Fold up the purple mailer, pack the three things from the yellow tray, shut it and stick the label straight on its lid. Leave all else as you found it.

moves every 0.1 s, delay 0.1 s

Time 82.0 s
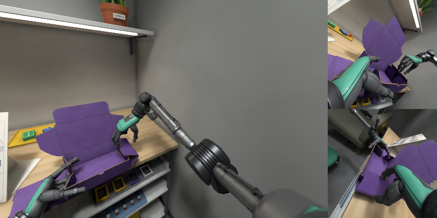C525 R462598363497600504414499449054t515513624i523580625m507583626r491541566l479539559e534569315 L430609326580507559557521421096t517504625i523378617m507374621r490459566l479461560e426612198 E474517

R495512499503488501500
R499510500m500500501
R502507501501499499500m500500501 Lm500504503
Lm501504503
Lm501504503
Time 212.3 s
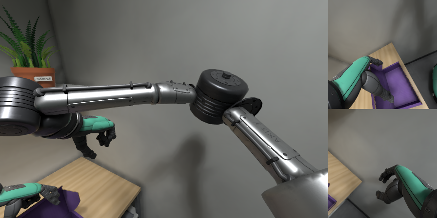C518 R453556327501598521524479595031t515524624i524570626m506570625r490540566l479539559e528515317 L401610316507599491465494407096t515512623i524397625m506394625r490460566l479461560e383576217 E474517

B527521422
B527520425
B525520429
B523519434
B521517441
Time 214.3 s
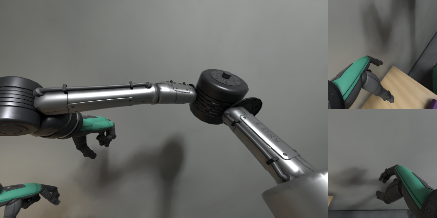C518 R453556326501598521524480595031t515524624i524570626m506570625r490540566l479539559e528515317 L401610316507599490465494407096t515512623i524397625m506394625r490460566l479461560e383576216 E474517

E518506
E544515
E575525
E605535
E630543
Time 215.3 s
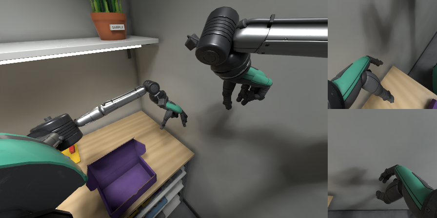C537 R559549321518598510593480529031t515524624i524570626m506570625r490540566l479539559e590508252 L523603360496599489402494480096t515512623i524397625m506394625r490460566l479461560e428568322 E532536

E606535
E575525
hold
hold
hold
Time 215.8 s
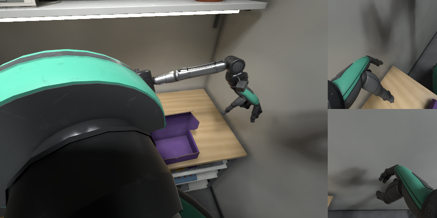C546 R594545285521598500596480483031t515524624i524570626m506570625r490540566l479539559e591504209 L580600336491599492404494527096t515512623i524397625m506394625r490460566l479461560e479565346 E559545

hold
hold
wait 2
B498501501
B491505507
B480510515
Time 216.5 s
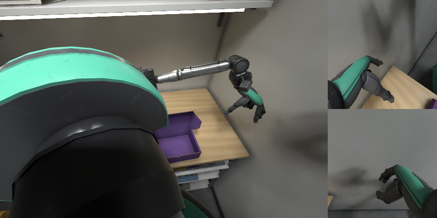C546 R595546283521598500596480482031t515524624i524570626m506570625r490540566l479539559e590504208 L581600335491599492404493528096t515512623i524397625m506394625r490460566l479461560e480565346 E560545

B471514521
B469515522
B473513519
B484508511
hold
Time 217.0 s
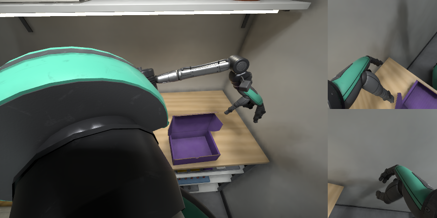C546 R595544284522598500596479482031t515524624i524570626m506570625r490540566l479539559e595504208 L582599335492599492404494528096t515512623i524397625m506394625r490460566l479461560e485565346 E560545

hold
hold
hold
hold
hold
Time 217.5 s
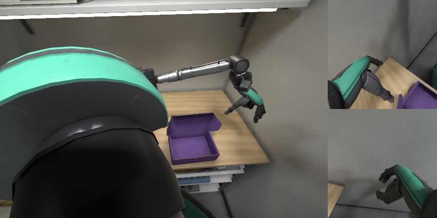C546 R595546283520598500596480482031t515524624i524570626m506570625r490540566l479539559e589504208 L581600335490599492404493528096t515512623i524397625m506394625r490460566l479461560e479565346 E560545

hold
hold
hold
hold
Le499493503
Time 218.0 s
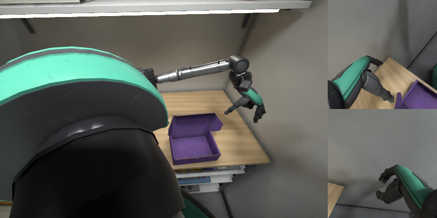C546 R595546283521598500596480482031t515524624i524570626m506570625r490540566l479539559e590504208 L581600335491599492404493528096t515512623i524397625m506394625r490460566l479461560e480565346 E560545

Le497485506
Le496479508
Le497478508
Le497478507
Le498479506
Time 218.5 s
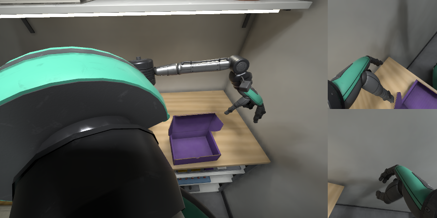C546 R595545283521598500596479482031t515524624i524570626m506570625r490540566l479539559e591504208 L581600335491599492404493529096t515512623i524397625m506394625r490460566l479461560e480557349 E560545

Le499479505
L499500500e499481504
Le500481503
Le500482502
Le501481502
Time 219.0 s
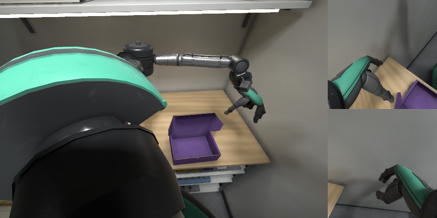C546 R595545283521598500596479482031t515524624i524570626m506570625r490540566l479539559e591504208 L581600335491599493404493529096t515512623i524397625m506394625r490460566l479461560e479546351 E560545

hold
hold
L500499499499500500500
hold
hold
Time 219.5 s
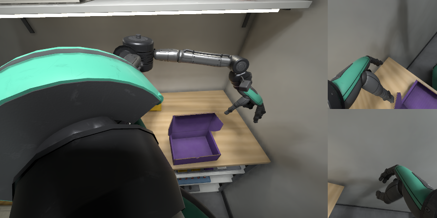C546 R595545283521598500596480482031t515524624i524570626m506570625r490540566l479539559e591504208 L581600335491599492404494529096t515512623i524397625m506394625r490460566l479461560e479541352 E560545

L497500525503488498500t500498501i500501500m500502500
L494501549506476496500t500496501i500503500m500505500e479495501
L492502557507472495500t500495501e480492501
L491503555506472495500t500494501m500505500e483496500
L484507552504471497500t500495501m500505500e481501499
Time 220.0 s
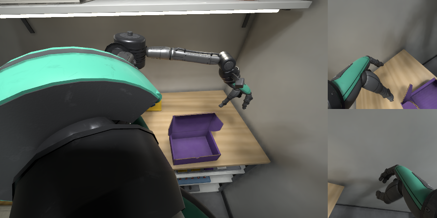C546 R595545283521598500596480482031t515524624i524570626m506570625r490540566l479539559e591504208 L579600355498600498400498495092t515508624i523404627m506398625r490460566l479461560e473539352 E560545

L475510549502470499500m500505500e479501498
L460517545501470500500t500498500i501492498e472499497
L447521543501469500500
L440524540500469500500
L439524537500470500500t500503499
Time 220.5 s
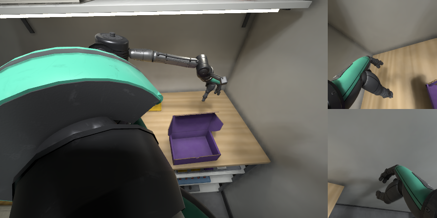C546 R595545283521598500596480482031t515524624i524570626m506570625r490540566l479539559e591504208 L559609381500600500418500442087t515503625i524398626m506403625r490460566l479461560e459539351 E560545

L440525533500470500500t500495501i500504501m500504500r500500499l500500499
L441526530500470501500t500499500i500501500m500501500r500500501l501500500
L441527528500470501500i500503500m500499500l501500500
L441528526500470500500i500503499m500498500r500500501
L444527526500470500500i500503500
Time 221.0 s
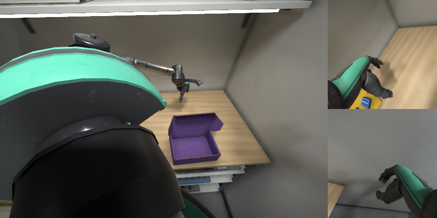C546 R595545283521598500596480482031t515524624i524570626m506570625r490540566l479539559e591504208 L526623398500600500462500407085t515502625i524400626m506404625r490460566l479461560e445539346 E560545

L449526529500472500500t500492501i500502501m500504500r500500498l500500499
L456524532501480500500t500501500i500501500m500499500r499500500l499500500
L462522535501488501500t500502500m500499500
L466520538500492501500t500504499r500500501
L468519540500493500500
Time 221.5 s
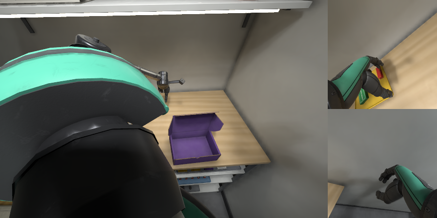C546 R595545283521598500596480482031t515524624i524570626m506570625r490540566l479539559e591504208 L501637415500600500500500400083t515502625i524404626m506404625r490460566l478461560e444540346 E560545

L472517543500493500500l501500500
L478515542500494500500e530513508
L488508527501496500500e521510505
Le508503502
L500500500
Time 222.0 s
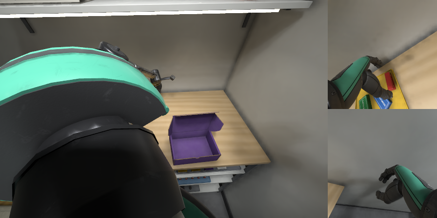C546 R595545283521598500596479482031t515524624i524570626m506570625r490540566l479539559e591504208 L489644433500600500510500400084t515502624i524404625m506404625r490460566l479461560e455547349 E560545

hold
L499501500500501500500t500497500i500503500m500502500
L496510501500507500500t500494500i500505500m500505500
L492519503500512500500i500505500
L494521503500509500500t500499500i500501500m500500499
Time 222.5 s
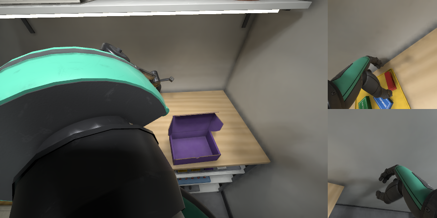C546 R595545283521598500596480482031t515524624i524570626m506570625r490540566l479539559e591504208 L488647434500600500503500400076t515498624i524407625m506407625r490460566l479461560e456548349 E560545

L498519502t500493501i500503501m500503500r500500499l500500499
L500518500t500499500i500502500m500502500r499500500l500499500
L500516500t500495500r500500499l500500499
L500510500t500493500i500503500m500503500r500499498l500500498
Lt500501500i500499500m500501500r501500500l500501500
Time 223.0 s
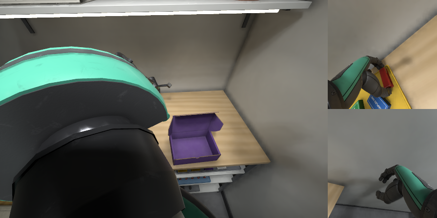C546 R595545283521598500596480482031t515524624i524570626m506570625r490540566l479539559e591504209 L487657434500600500498500400069t515494625i524411626m506410625r490460566l479461559e462555349 E560545

Lt500504500i500499500r500500501l500500501
L500500500
Lt500502500
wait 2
Lm500499500
L500500499
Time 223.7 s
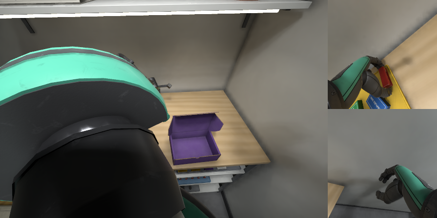C546 R595545283521598500596480482031t515524624i524570626m506570625r490540566l479539559e591504208 L487658435500600500498500400071t515496625i524410626m506411625r490460566l478461559e463556349 E560545

hold
L501500499
hold
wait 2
Lt500496500i500504500m500505500
hold
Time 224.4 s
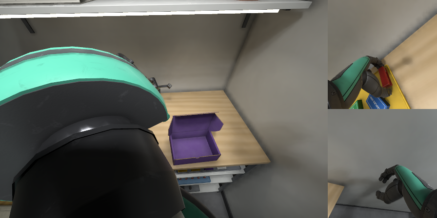C546 R595545283521598500596480482031t515524624i524570626m506570625r490540566l479539559e591504208 L487658434500600500498500400071t515496625i524410626m506410625r490460566l478461559e462555349 E560545

Li500504500m500501500
Lt500497500i500499500
Lt500496500i500499500m500499500
hold
Lt500497500
Li500502500m500503500
Lt500493500i500505500m500506500r500500498l501500498
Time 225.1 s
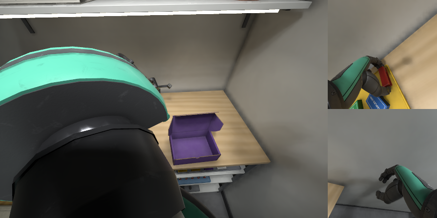C546 R595545283521598500596480482031t515524624i524570626m506570625r490540566l479539559e591504208 L487658434500600500498500400065t515490625i524411625m506410625r490460566l478461559e463556349 E560545

Lt501487499i499508500m500508499r500500497
Lm500508499l501500497
Lt501487499i499509500m500509499r500500497
Li500510500r500500497l501500497
Lr500500497
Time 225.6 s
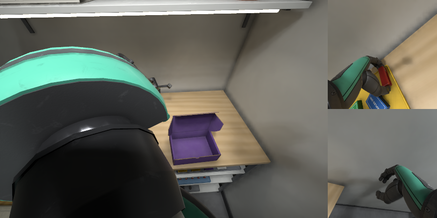C546 R595545283521598500596480482031t515524624i524570626m506570625r490540566l479539559e591504208 L488658434500600500498500400061t515488625i523412625m506411625r490460562l479461556e463556349 E560545

L499496499r500500497l500500498
L499490500r500500497l500500498
L500480500
L500471499i499508500r500499498l500499498
L500473499
